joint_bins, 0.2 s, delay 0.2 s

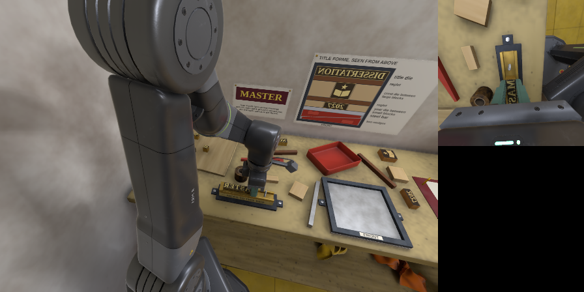R joints 57 20 113 -1 47 73, 183 -315 57, 0 -1 -100, -77 64 0, 21. Torso joints 378. Camera -97 -40 604, 65 -34 -68, -46 -89 0

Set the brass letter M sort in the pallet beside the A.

128 128 128 128 128 128 139 128
